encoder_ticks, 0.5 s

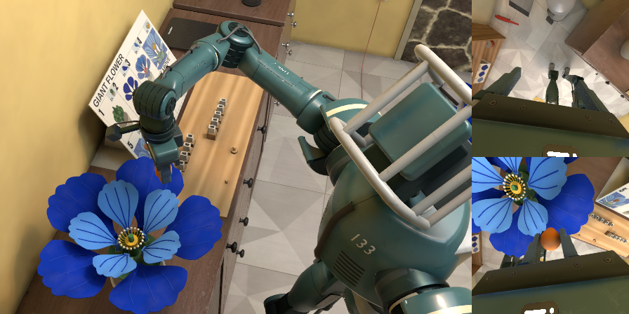R joints 110 53 -90 104 106 -103 42, 431 -244 347, -1 0 -100, 19 -98 -1, 34. L joints 105 56 -91 113 -78 98 -122, 407 235 298, 0 0 -100, 0 -100 0, 110. Torso joints 438. Base. Camera 467 447 1242, -17 -61 -78, -98 21 5
3300,2651,1029,3228,3258,877,2526,34,3243,2688,1018,3338,1165,3159,659,110,438,0,0,2048

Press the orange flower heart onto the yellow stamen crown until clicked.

3242,2428,1021,2998,3205,925,2506,0,3244,2687,1018,3338,1166,3159,660,110,438,0,0,2048
